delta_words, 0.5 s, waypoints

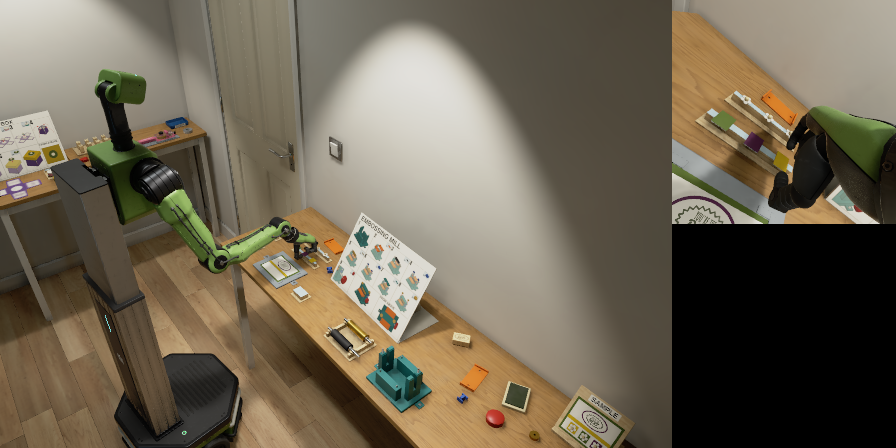R -143 1340 1744, 8 100 -5, 80 -4 60, 21, tips 16 22 106, 17 72 108, 6 44 75, -10 40 66. Base. Camera 1390, -1 56 83, 100 2 0

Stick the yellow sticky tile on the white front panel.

R right 23 down 16 away 3 tipnear 1 open 1t500500500i500500500m500500500r500500500 B500500500
